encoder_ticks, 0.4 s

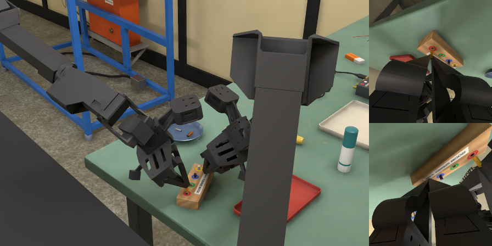R joints 35 33 97 55 50 -94, 383 -86 35, -19 64 -75, -98 -10 17, 0. L joints 74 47 64 -34 48 64, 314 -104 50, 51 -27 -82, 47 88 0, 4. Camera -131 -614 582, 56 65 -52, 75 -66 -1
2447,2420,3155,2675,2617,978,0,2888,2579,2778,1664,2595,2773,4

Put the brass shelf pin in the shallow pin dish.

2447,2420,3155,2675,2617,978,0,2875,2520,2803,1705,2611,2711,0
